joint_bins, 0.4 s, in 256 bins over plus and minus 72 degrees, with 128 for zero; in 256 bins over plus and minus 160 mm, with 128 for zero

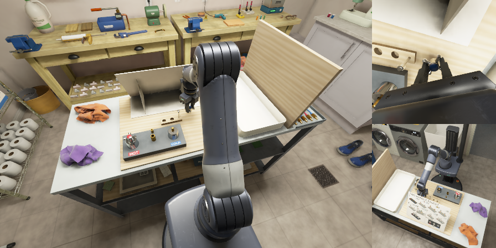R joints 7 47 74 0 59 -36, 576 -66 66, 0 0 -100, 48 -88 0, 30. Torso joints 523. Base. Head -17 52. Camera 14 131 682, 59 -18 -79, -30 -96 0

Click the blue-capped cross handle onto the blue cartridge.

119 107 142 128 134 128 49 128 128 128 128 128 128
